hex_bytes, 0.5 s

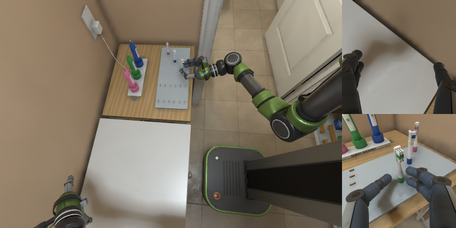R 21 722 521, -79 38 48, 52 1 85, 26, tips 0 -22 145, 12 21 147, -12 21 147. L -344 593 -73, -39 92 7, -39 -24 89, 126, tips 0 75 145, 12 -74 147, -12 -74 147. Base. Camera 761, -6 93 35, 100 7 0

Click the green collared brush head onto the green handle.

80780783B800800800DB580083A7F98007C77FD8007BC7FF7FF802800800800800000800800800800800800800800800800800800
